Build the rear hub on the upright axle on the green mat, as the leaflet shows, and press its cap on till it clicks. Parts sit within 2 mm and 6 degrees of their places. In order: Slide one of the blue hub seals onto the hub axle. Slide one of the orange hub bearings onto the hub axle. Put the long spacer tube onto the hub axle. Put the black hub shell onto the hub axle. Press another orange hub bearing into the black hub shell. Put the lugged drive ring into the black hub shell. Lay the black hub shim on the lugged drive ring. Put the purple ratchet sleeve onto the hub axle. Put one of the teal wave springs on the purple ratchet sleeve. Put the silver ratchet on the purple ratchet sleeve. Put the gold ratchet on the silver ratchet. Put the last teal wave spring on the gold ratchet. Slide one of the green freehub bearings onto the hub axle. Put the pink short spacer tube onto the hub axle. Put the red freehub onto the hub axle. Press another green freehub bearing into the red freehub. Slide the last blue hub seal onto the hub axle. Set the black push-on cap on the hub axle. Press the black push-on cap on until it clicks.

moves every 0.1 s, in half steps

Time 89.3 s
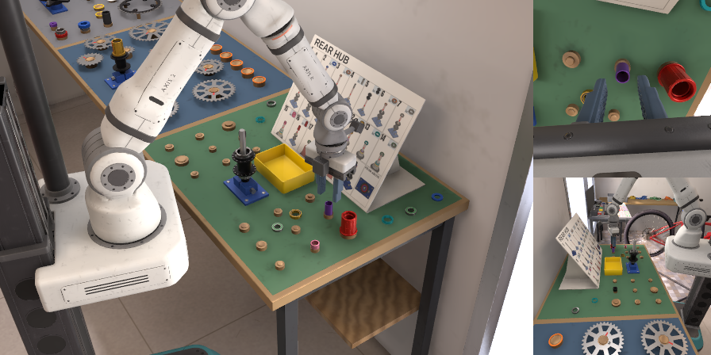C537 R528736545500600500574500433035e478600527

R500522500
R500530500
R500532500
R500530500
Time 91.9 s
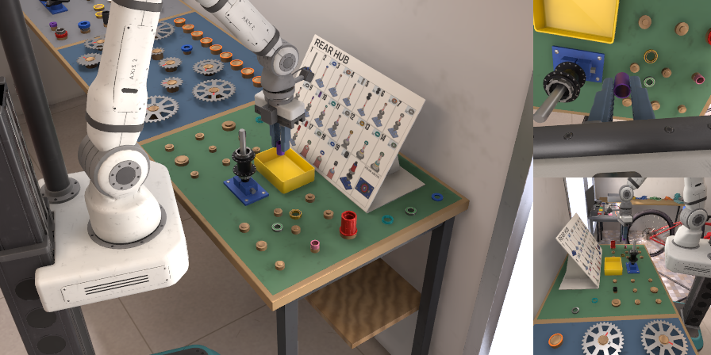C537 R498708561501600500574500433018e446584525

R420430543
R418446543
R418466543
R435486535
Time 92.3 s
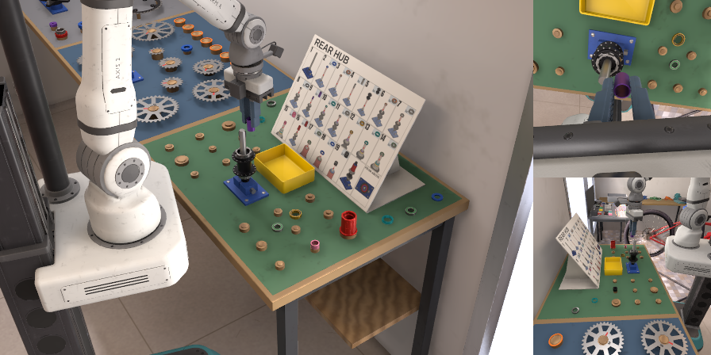C537 R481699570501600500574500433018e432580519

R459500525
R481504513
hold
hold
hold
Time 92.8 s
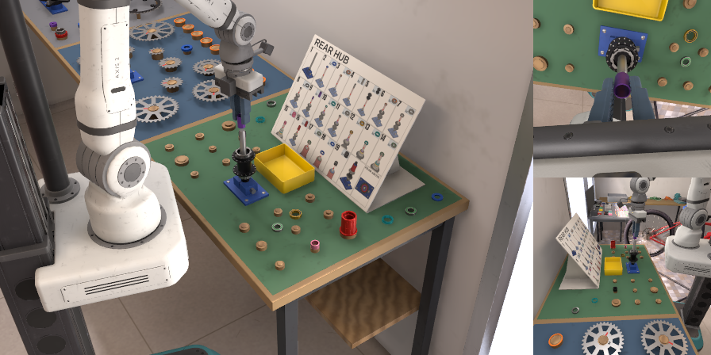C537 R477699572500600500574500433018e430580519

R500510500
R500522500
R500538500
R500550500
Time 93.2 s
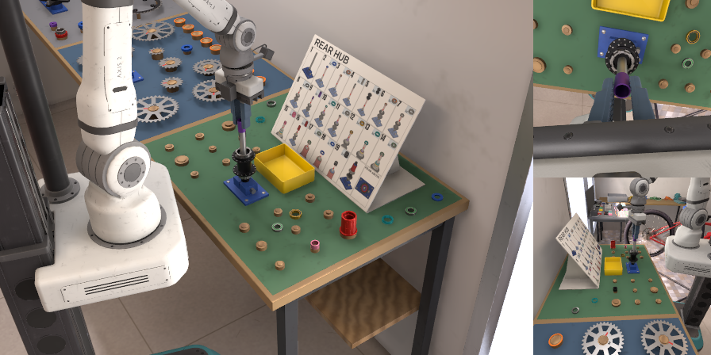C537 R478703572500600500574500433018e432581522

R500564500
R500574500
R500562500
R500542500
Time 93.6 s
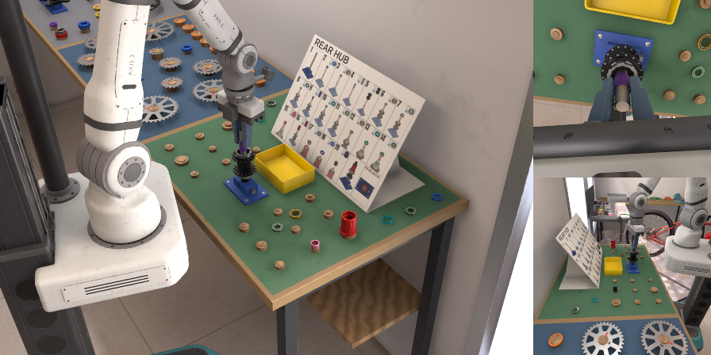C537 R478717572500600500574500433018e440584530

R500518500
hold
hold
R500500500
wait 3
R500500500500500500515
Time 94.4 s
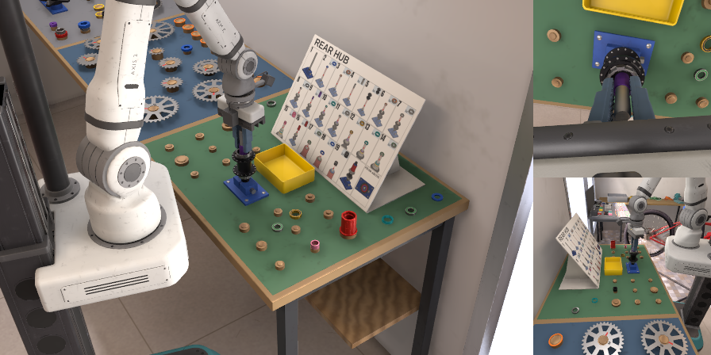C537 R478719572500600500574500433018e441584532

hold
hold
hold
R500494500500500500508
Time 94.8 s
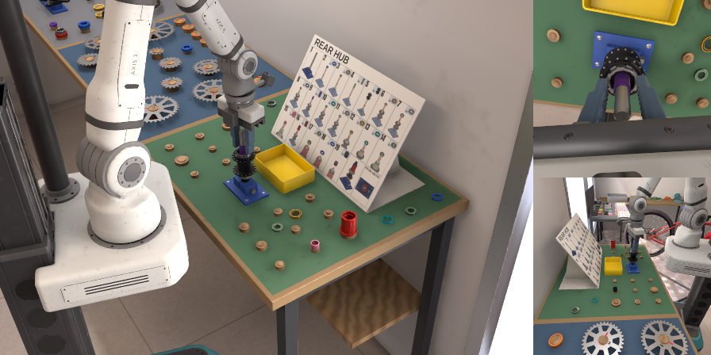C537 R478719572500600500574500433033e441584532

R500482502
R506474507
R516476521
R525486543
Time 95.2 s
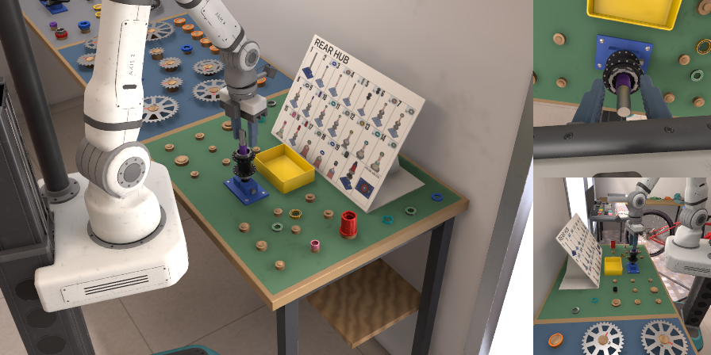C537 R480715575500600500574500433041e440584530

R529506573500504500500
R523522593500508500500
R516532603500510500500
R510534607500510500500
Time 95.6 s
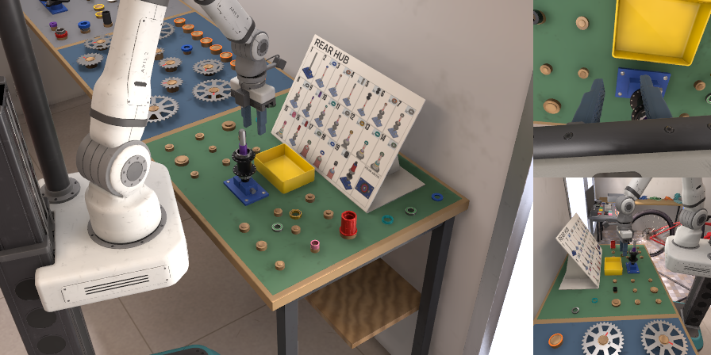C537 R484719594500600500570500429041e447589542

R506534606502510500500
R504536606502510500500
R502536607502510500500
R502536607500510500500
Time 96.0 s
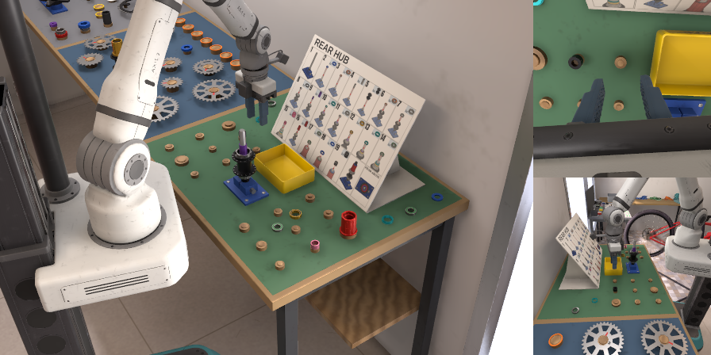C537 R485727616500600500565500424041e451599559

R502538605502510500500
R499540603502510500500
R499540603502510500500
R501542603500510500500
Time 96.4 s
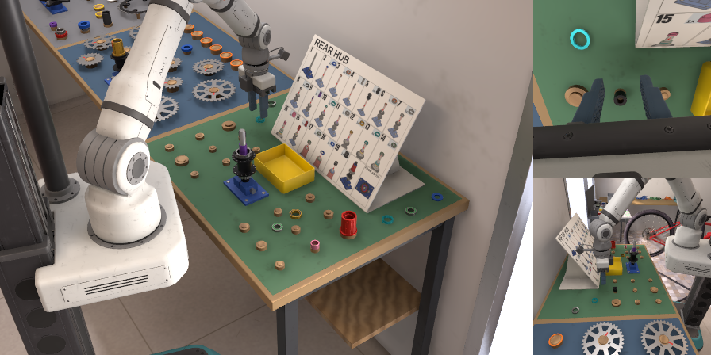C537 R485735638500600500559500419041e454612574

R502544597502510500500
R503542578502510500500
R500534549
R501524527502504500500
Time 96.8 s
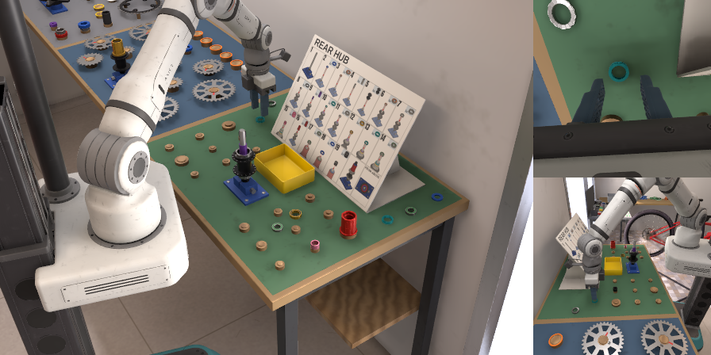C537 R485743652500600500554500416041e455626584

R500512510
hold
hold
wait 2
R500512500
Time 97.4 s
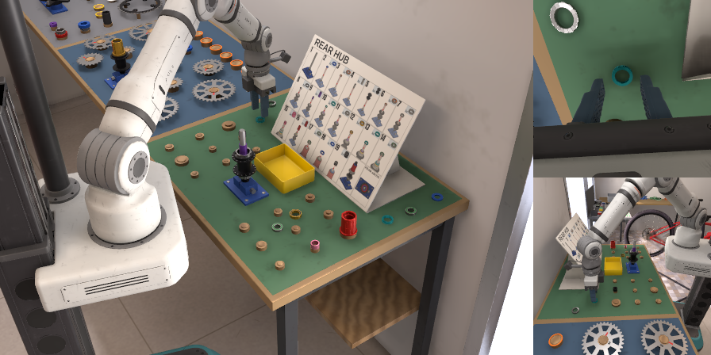C537 R485744653500600500554500416041e455628585

R500526500
R500534500
R500530500
R500518498
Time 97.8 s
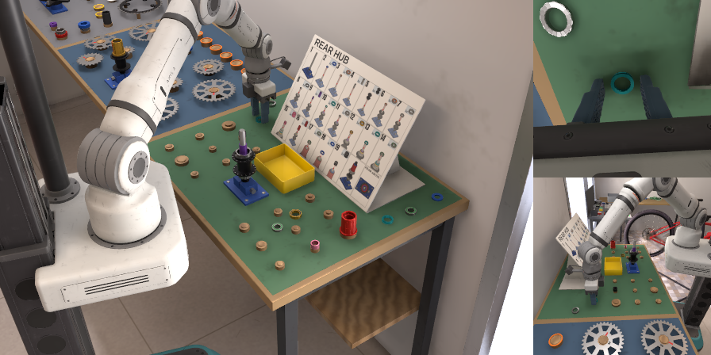C537 R485750653500600500554500416041e456631587

hold
hold
R500500500500500500480
hold
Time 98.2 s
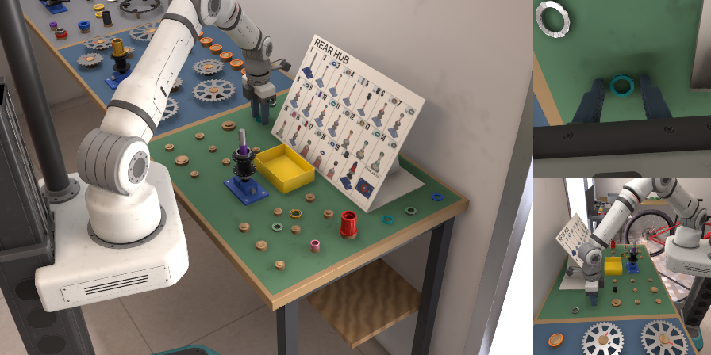C537 R485751653500600500554500416037e456632587

hold
hold
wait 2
R500498500
R500486500
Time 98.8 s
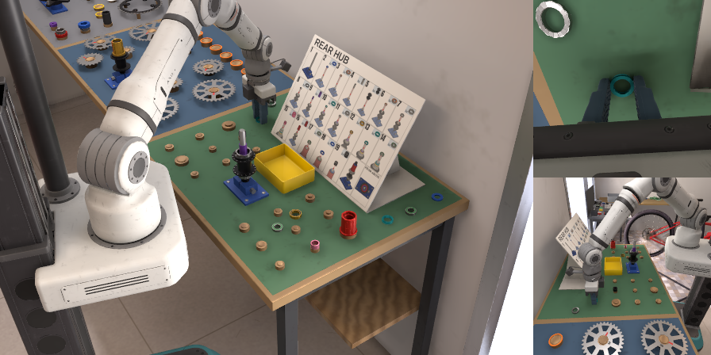C537 R485751653500600500554500416026e456632587

R500468498
R500442490
R499422478500498500500
R495418454500494500500
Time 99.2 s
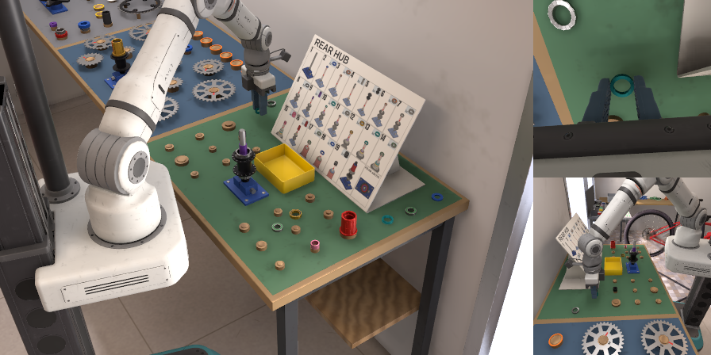C537 R485740651500600501554500416026e455624583

R493426430498492500500
R492438411498492500500
R491448405498492500500
R490454402498492500500
